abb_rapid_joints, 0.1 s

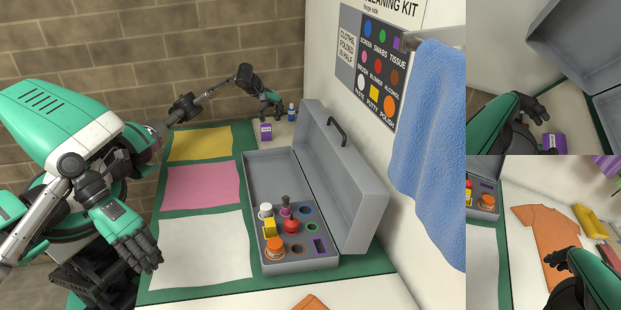R joints 122 40 -57 121 -103 112 -108, 488 -92 173, 0 0 -100, 100 0 0, 96, tips 15 -12 123, 21 106 124, 4 106 125, -13 107 122, -28 104 102. L joints 104 98 -50 103 58 -109 43, 416 610 144, -21 11 -97, -53 -85 2, 41, tips 15 -18 124, 24 -74 125, 7 -75 125, -10 -40 66, -22 -39 59. Torso joints 66. Base. Camera 967 -340 707, -52 66 -55, 82 56 -10
T_ROB_R: MoveAbsJ [121.8,40.1,-57.5,120.9,-102.8,111.8,-108.0], vmax, fine, tool0;
T_ROB_R: g_MoveTo 96.0;
T_ROB_R: Set_thumb [14.9,-12.0,123.1];
T_ROB_R: Set_index [21.1,105.6,124.2];
T_ROB_R: Set_middle [3.9,106.3,125.3];
T_ROB_R: Set_ring [-12.5,106.7,121.6];
T_ROB_R: Set_little [-28.1,104.4,102.2];
T_ROB_L: MoveAbsJ [104.2,98.3,-50.4,102.6,58.4,-108.7,43.5], vmax, fine, tool0;
T_ROB_L: g_MoveTo 41.2;
T_ROB_L: Set_thumb [15.2,-18.4,124.4];
T_ROB_L: Set_index [24.0,-74.3,125.3];
T_ROB_L: Set_middle [6.7,-75.0,125.3];
T_ROB_L: Set_ring [-9.7,-39.7,65.5];
T_ROB_L: Set_little [-21.6,-39.5,59.4];
Set_torso [66.2];
Set_base [0.0,0.0,0.0];

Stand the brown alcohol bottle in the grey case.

T_ROB_R: MoveAbsJ [121.7,40.1,-57.6,120.9,-102.8,111.8,-108.0], vmax, fine, tool0;
T_ROB_L: MoveAbsJ [104.2,99.2,-51.7,96.4,54.1,-107.4,38.8], vmax, fine, tool0;
T_ROB_L: g_MoveTo 41.0;
T_ROB_L: Set_thumb [15.2,-18.5,124.4];
T_ROB_L: Set_ring [-9.7,-39.7,65.6];
T_ROB_L: Set_little [-21.3,-39.5,59.1];
